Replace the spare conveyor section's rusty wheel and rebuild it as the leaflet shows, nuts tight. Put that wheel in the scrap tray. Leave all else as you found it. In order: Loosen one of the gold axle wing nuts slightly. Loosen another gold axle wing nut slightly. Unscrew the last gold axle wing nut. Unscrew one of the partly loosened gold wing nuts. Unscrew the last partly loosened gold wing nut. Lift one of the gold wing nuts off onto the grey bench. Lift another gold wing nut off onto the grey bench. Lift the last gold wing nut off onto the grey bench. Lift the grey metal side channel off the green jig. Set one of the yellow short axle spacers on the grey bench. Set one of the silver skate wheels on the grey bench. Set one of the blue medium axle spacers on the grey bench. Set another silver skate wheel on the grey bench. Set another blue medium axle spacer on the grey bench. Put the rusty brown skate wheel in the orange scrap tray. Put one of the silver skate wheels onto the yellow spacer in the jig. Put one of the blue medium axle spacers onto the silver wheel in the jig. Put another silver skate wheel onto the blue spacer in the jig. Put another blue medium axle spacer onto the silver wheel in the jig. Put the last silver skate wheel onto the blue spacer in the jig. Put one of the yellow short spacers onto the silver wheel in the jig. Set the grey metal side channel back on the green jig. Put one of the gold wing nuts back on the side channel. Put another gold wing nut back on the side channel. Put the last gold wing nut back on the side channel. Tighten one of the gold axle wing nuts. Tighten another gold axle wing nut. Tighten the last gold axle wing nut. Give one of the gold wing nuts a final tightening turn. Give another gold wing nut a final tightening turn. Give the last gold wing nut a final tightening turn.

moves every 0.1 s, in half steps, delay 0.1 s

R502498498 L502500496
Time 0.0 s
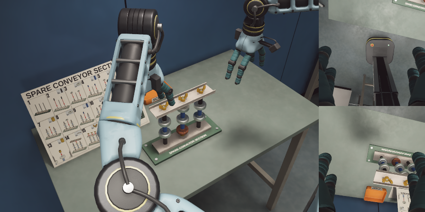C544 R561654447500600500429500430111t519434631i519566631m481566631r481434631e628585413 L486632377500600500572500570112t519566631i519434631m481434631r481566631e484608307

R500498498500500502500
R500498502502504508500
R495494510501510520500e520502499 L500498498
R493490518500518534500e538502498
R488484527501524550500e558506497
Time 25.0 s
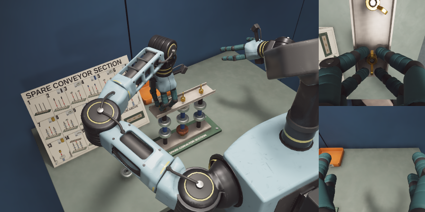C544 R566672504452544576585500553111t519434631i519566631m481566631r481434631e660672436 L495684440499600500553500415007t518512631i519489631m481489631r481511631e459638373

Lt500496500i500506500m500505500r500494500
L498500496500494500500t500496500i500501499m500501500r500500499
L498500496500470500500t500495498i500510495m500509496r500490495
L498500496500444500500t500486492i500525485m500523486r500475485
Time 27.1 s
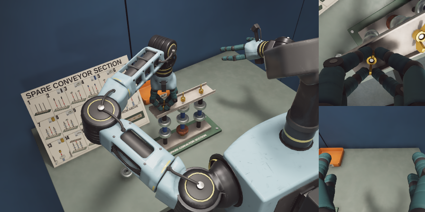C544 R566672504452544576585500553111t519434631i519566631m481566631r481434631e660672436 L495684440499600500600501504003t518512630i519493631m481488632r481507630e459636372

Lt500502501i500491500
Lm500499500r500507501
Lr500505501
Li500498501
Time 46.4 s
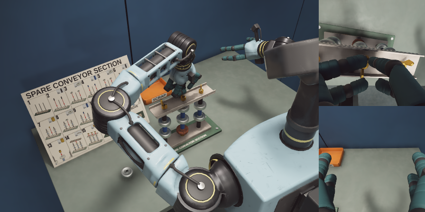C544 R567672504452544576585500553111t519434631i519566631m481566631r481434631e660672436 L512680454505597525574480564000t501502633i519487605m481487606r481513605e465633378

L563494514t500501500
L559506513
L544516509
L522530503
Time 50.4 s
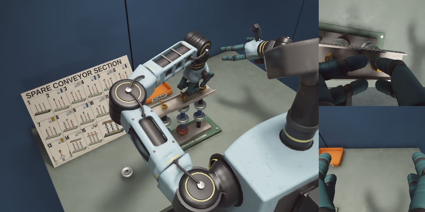C544 R566672504452544576585500553111t519434631i519566631m481566631r481434631e660672436 L523684460505597526574479564002t501505634i519487605m481487606r481513605e473634385

L543498476t499496498
L550498495t499496498
L548500509t500497499
L537500524
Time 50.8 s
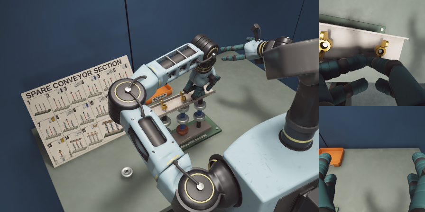C544 R566671504452544576585500553111t519434631i519566631m481566631r481434631e660672436 L529684455504597525574480565000t501498632i519487605m481487606r481513605e474633386

L522500535t499502501
L502500538
L486500537
L466500526
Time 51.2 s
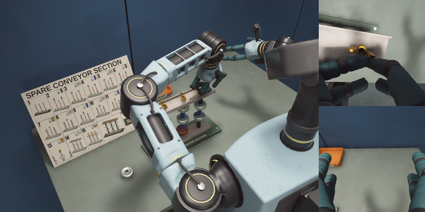C544 R567671504452544576585500553111t519434631i519566631m481566631r481434631e660672436 L534684461504597525574480564000t501496631i519487605m481487606r481513605e481634390

L455500515t500503501
L450498499t500503500
L453498485t500503500
L462498470t500500499
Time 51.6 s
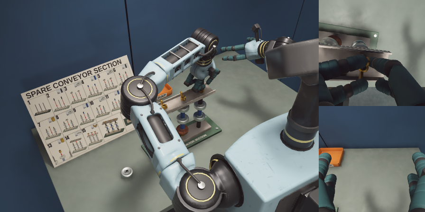C544 R567672504452544576585501553111t519434631i519566631m481566631r481434631e660672436 L528684465505597525574480564000t501501633i519487605m481487606r481513605e479635389

L474498460t500499499
L495498456t499499500
L513498457t499498499
L532498466t499497499
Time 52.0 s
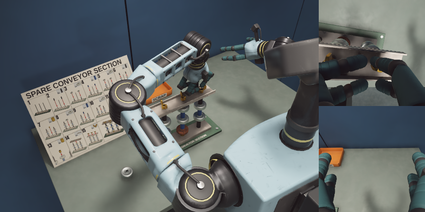C544 R566672504452544576585500553111t519434631i519566631m481566631r481434631e660672436 L523684460505597526574479564002t501505634i519487605m481487606r481513605e473635385

L543500476t499495498
L548498493t499496499
L548498509t499497499
L539498524
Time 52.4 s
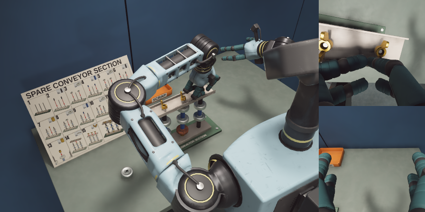C544 R566671504452544576585500553111t519434631i519566631m481566631r481434631e660672436 L529684455504597525574480565000t501498632i519487605m481487606r481513605e474634386

L524500535
L504500538t499501500
L486500535t499502500
L469500524t499502501
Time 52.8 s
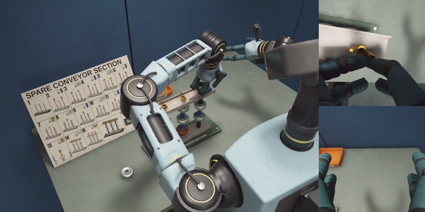C544 R567671504452544576585500553111t519434631i519566631m481566631r481434631e660672436 L534684460504597525574480564000t501495631i519487605m481487606r481513605e480634390

L461500512t499503501
L468500504t500504501
Lt500503500
hold
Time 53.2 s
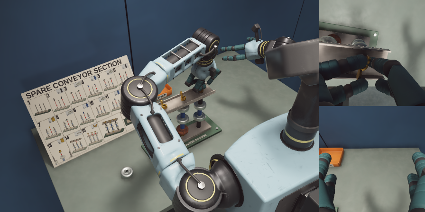C544 R567672504452544576585501553111t519434631i519566631m481566631r481434631e660672436 L529684464505597525574480564000t501500633i519487605m481487606r481513605e480635390

Lt500499499
hold
L498496496
L498478496
L498460496500502500500
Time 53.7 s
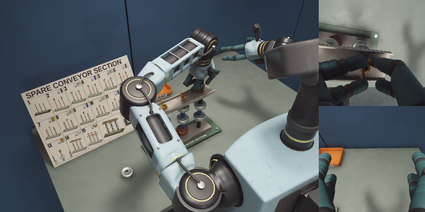C544 R567672504452544576585501553111t519434631i519566631m481566631r481434631e660672436 L529684464505597525574480564000t501503633i519487605m481488605r481513605e479635390

L498454494494510502500
L498460492486520503500
L499472488476534507500t499497499
L501482486467544510500t500498500
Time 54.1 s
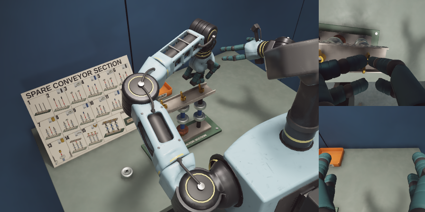C544 R566671504452544576585500553111t519434631i519566631m481566631r481434631e660672436 L528676464505598520579484560000t502501632i519487605m481488605r481513605e481633390

L503490486469544512500
L503494486475536511500
L501498488486522507500
hold
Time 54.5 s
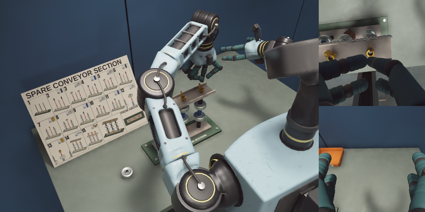C544 R567672504452544576585501553111t519434631i519566631m481566631r481434631e660672436 L529675462501600501592498540000t501499632i519487605m481488605r481513605e490632394

hold
hold
hold
Lt500501500
Lt502510503i500495508m500494508r500505508
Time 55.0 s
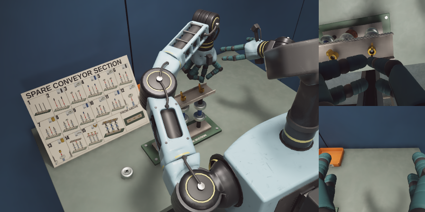C544 R566672504452544576585500553111t519434631i519566631m481566631r481434631e660672436 L528675461500600500593500538000t501499632i519487605m481488605r481513605e492632395

Lt506530506i500479522m500479522r500521522
Lt513551503i500459526m500459526r500541526
Lt514554497i500453518m500453518r500547518
Lt509536494
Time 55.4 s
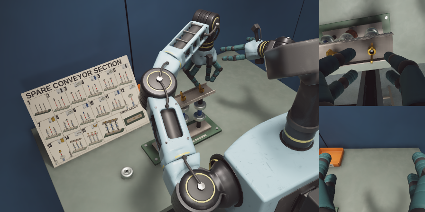C544 R567672504452544576585500553111t519434631i519566631m481566631r481434631e660672436 L529675461500600500593500538058t510536638i519462629m481462629r481538629e492632395

Lt505520494i500480500m500480500r500520500
Lt503508497i500492499m500492499
Lt502504498
Lt501497499i500499499m500500499r500500499
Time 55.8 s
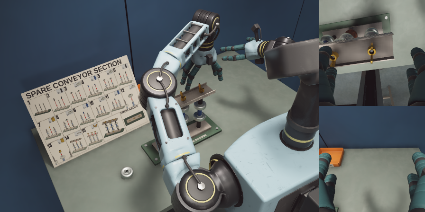C544 R567672504452544576585500553111t519434631i519566631m481566631r481434631e660672436 L529675461500600500593500538112t518565632i519434631m481435631r481565631e492632395

Lt501491501i500505501m500506501r500494501
Lt500474505i500516505m500516505r500484505
Lt500471503i500516504m500516504r500484504
Lt500471501i500517504m500517504r500483504
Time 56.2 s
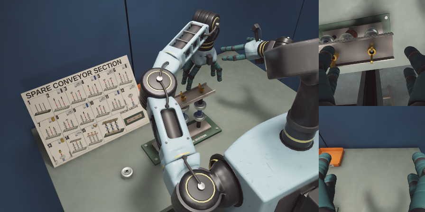C544 R567672504452544576585500553111t519434631i519566631m481566631r481434631e660672436 L529675461500600500593500538091t518549635i519442634m481443634r481557634e492632394

Lt500480497i500517502m500517502r500483502
Lt500485496i500517501m500517501r500483501
Li500517501m500517501r500483501
Li500516499m500515499r500485499
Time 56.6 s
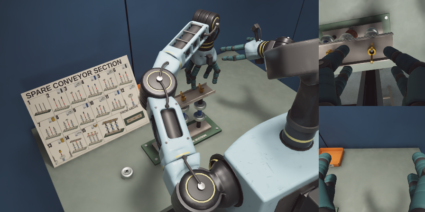C544 R567672504452544576585500553111t519434631i519566631m481566631r481434631e660672436 L529675461500600500593500538045t518522632i519461636m481462636r481538637e492632395

Li500513499m500512499r500488499
Li500509498m500509498r500492498
Li500507498m500507498r500493498
Li500506498m500506498r500494498
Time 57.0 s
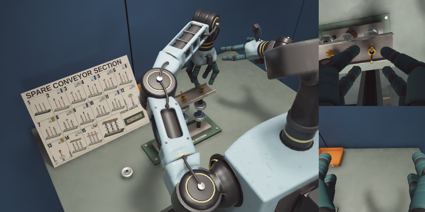C544 R567672504452544576585500553111t519434631i519566631m481566631r481434631e660672436 L529675461500600500593500538028t518520631i519475635m481476635r481525635e492632395

Li500506498m500505498r500494498
L500500496t500496500i500507497m500506497r500494497
L500514496i500505497m500505497r500495497
L500530496500500502500
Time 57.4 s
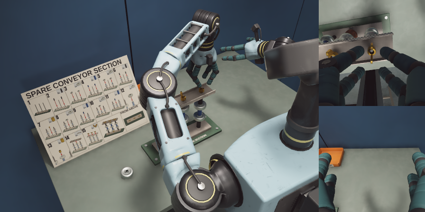C544 R567672504452544576585500553111t519434631i519566631m481566631r481434631e660672436 L529675461500600500593500538019t518518631i519482633m481482633r481518633e492632395

L498542498
L498544498
L498530496
hold
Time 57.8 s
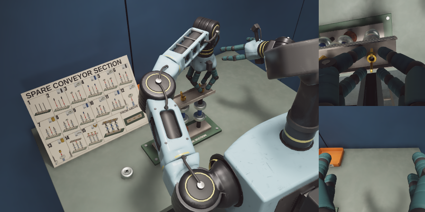C544 R567672504452544576585500553111t519434631i519566631m481566631r481434631e660672436 L529682461499600499593501538015t518516631i519485631m481485631r481515631e491635395

hold
hold
hold
Lt500495500i500505500m500505500r500495500
hold
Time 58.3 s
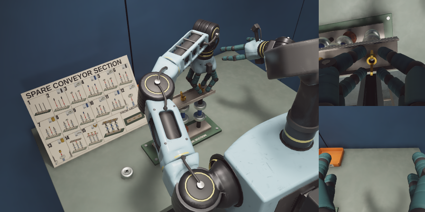C544 R567672504452544576585500553111t519434631i519566631m481566631r481434631e660672436 L529683461500600500593501538015t518516631i519485631m481485631r481515631e491636395

Lt500495500m500505500r500495500
Lt500495500i500505500m500505500r500495500
Lt500495500i500505500m500505500r500495500
Lt500495500i500505500m500505500r500495500
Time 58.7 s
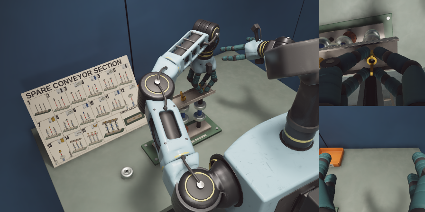C544 R567672504452544576585500553111t519434631i519566631m481566631r481434631e660672436 L529683461500600500593501538003t518509631i519490631m481490631r481509631e491636395

Lt500499499i500502499m500502499r500498499
Lt500495497i500507496m500508496r500493496
Lt500491495i500513493m500514493r500487493
Lt500489495i500516492m500517492r500484492
L498498498502492500500m500516492
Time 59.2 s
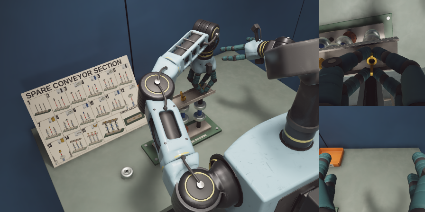C544 R567672504452544576585500553111t519434631i519566631m481566631r481434631e660672436 L529683461500600500593501538000t518508631i519492631m481492631r481507631e491636395

L498498498502456500500
L498498498502416500500
L498498498500386500500e506488498
L498498498500374500500
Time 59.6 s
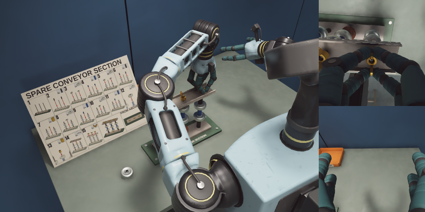C544 R567671504452544576585500553111t519434631i519566631m481566631r481434631e660672436 L529683461500600500582500557000t518507631i519492631m481492631r481507631e490636395

L500498498500372500500
L500498496502372500500
L498498496502372500500
L498498498500372500500
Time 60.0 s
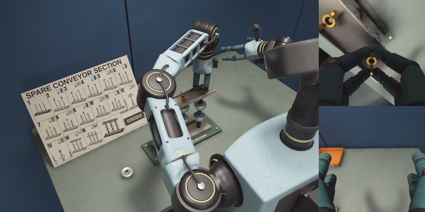C544 R566672504452544576585500553111t519434631i519566631m481566631r481434631e660672436 L529683461500600500509500600000t518507630i519492631m481492631r481507630e491633394

L500498498500370500500
L500498498500370500500
L500498498500372500500
L500496496500380500500
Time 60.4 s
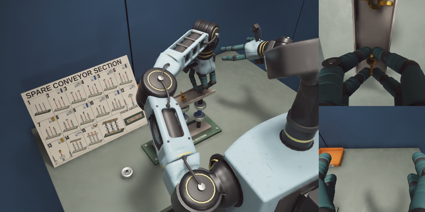C544 R566671504452544576585500553111t519434631i519566631m481566631r481434631e660672436 L529683461500600500436500577000t518507630i519492631m481492631r481507631e491632394

L498494496500416500500
L498490496500456500500
L498488496
L500488496
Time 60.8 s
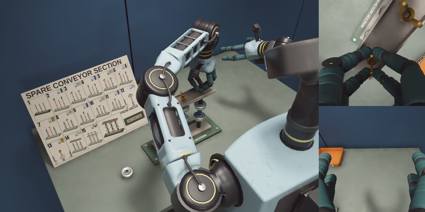C544 R567672504452544576585500553111t519434631i519566631m481566631r481434631e660672436 L529682461500600500408500539000t518507630i519492631m481492631r481507631e492630394

hold
hold
hold
L498478498
L498460496
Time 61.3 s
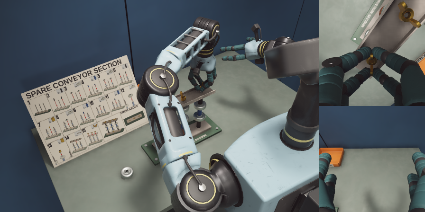C544 R567672504452544576585500553111t519434631i519566631m481566631r481434631e660672436 L529681461500600500408500539000t518507630i519492631m481492631r481507631e492630394

L494446494
L485448489500502500500
L463462480500518500500
L438478470500536500500
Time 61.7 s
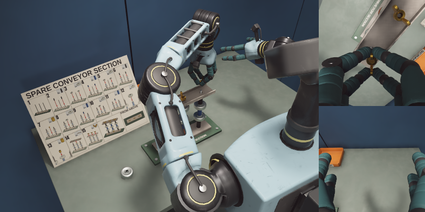C544 R567672504452544576585501553111t519434631i519566631m481566631r481434631e660672436 L528673461500600500408500539000t518507630i519492631m481492631r481507631e493627393

L408490457500552500500
L389496448500562500500
L379496441500566500500
L377496441500568502500
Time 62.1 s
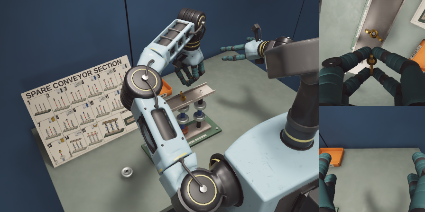C544 R566672504452544576585501553111t519434631i519566631m481566631r481434631e660672436 L514671455500600501422500562000t518507630i519492631m481492631r481507631e480626386

L377496441498568502500e422508433
L377498443498568502500e430510432
L377498441498568500500
L377500441498568500500
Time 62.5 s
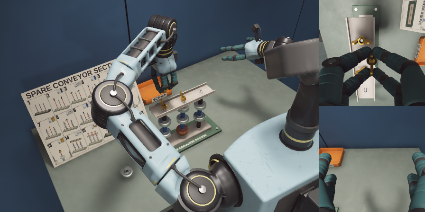C544 R567672504452544576585501553111t519434631i519566631m481566631r481434631e660672436 L493670445500600501453499589000t518507630i519492631m481492631r481507631e464627374

L383510445498570502500
L395526450500572502500
L418554461500572502500
L443582473498568500500
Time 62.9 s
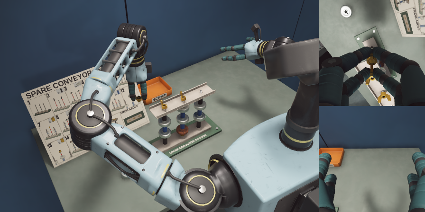C544 R566671504452544576585500553111t519434631i519566631m481566631r481434631e660672436 L472672436500600501494499600000t518507630i519492631m481492631r481507631e454631362

L467608484498566502500
L482624491500566502500
L490630493500566500500e488546493
L492632492500566500500e492544498
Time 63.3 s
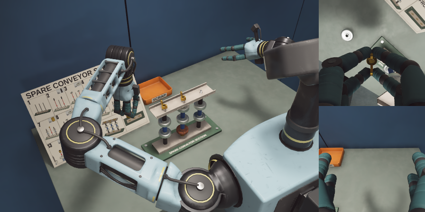C544 R566671504452544576585500553111t519434631i519566631m481566631r481434631e660672436 L464689433500600500535500594000t518507630i519492631m481492631r481507631e450640357

L494632492502566500500
L494632494502566500500
L494628496502562500500
L494620496502552500500
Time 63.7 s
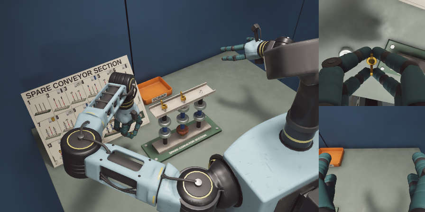C544 R566671504452544576585500553111t519434631i519566631m481566631r481434631e660672436 L463713432500600500569500572000t518507630i519492631m481492631r481507631e449648357

L496602496502534500500
L498584496
L500558498
L502536498
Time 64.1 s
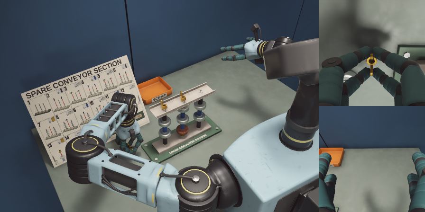C544 R566672504452544576585500553111t519434631i519566631m481566631r481434631e660672436 L462730432500600500585500553000t518507630i519492631m481492631r481507631e449655359

L502516500t500491496m500517491r500486493
hold
L500500498
hold
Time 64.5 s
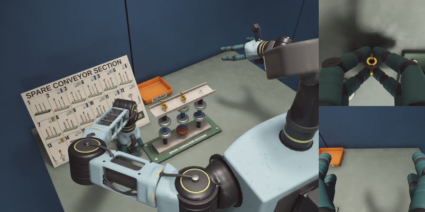C544 R566671504452544576585500553111t519434631i519566631m481566631r481434631e660672436 L462737432500600500585500553000t518507630i519492631m481492631r481507631e450658359

hold
Lt500496498i500508497m500508496r500493497
Lt500501500i500501500m500499500r500499500
Lt500502500i500498500m500498500r500502500
Lt500504500i500496500m500496500r500504500
Lt500506500i500493500m500494500r500507500
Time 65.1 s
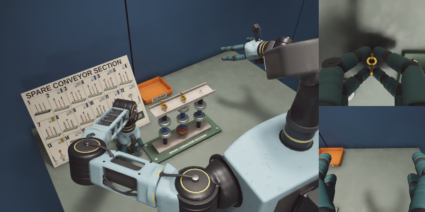C544 R566671504452544576585500553111t519434631i519566631m481566631r481434631e660672436 L462737432500600500585500553002t518509631i519491631m481490631r481508631e450658359

Lt500506500
Lt500504500
hold
hold
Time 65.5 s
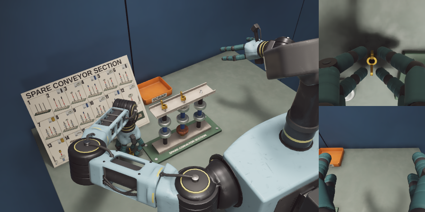C544 R566671504452544576585500553111t519434631i519566631m481566631r481434631e660672436 L462737432500600500585500553014t518515631i519485631m481485631r481515631e450658359

hold
hold
hold
L502498498
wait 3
L500474498
L502446498
L504410500500504500500
L506386500500506500500e496454492
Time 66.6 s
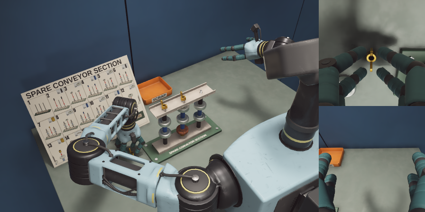C544 R566672504452544576585500553111t519434631i519566631m481566631r481434631e660672436 L462733432500600500585500553015t518516631i519484631m481485631r481515631e449656359

L508372500500510500500e498448494
L512366501498512500500e502446498
L514366503498512500500
L514364503498512500500
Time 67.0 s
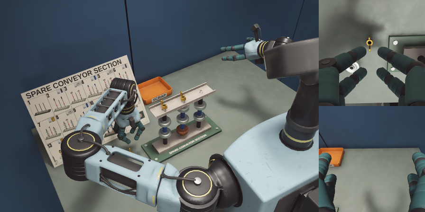C544 R566672504452544576585500553111t519434631i519566631m481566631r481434631e660672436 L463712432500600501587500549015t518516631i519484631m481485631r481515631e448648357

L516366503498512500500
L520368505498514500500
L537380512498512500500
L559398521500510500500
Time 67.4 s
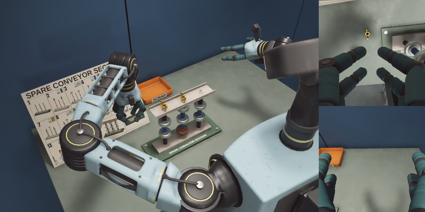C544 R566671504452544576585500553111t519434631i519566631m481566631r481434631e660672436 L466689433500600501591500542015t518516631i519484631m481485631r481515631e450640358

L584430531
L604462538500504500500e544470563
L618488543
L624500545
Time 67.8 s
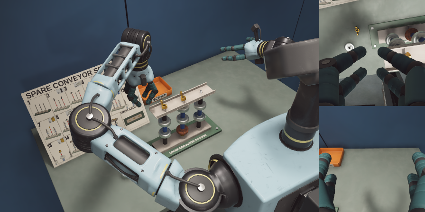C544 R566671504452544576585500553111t519434631i519566631m481566631r481434631e660672436 L476675437500600501593500538015t518516631i519484631m481485631r481515631e456633366

L626506545
L622508543
L606506538
L582506529
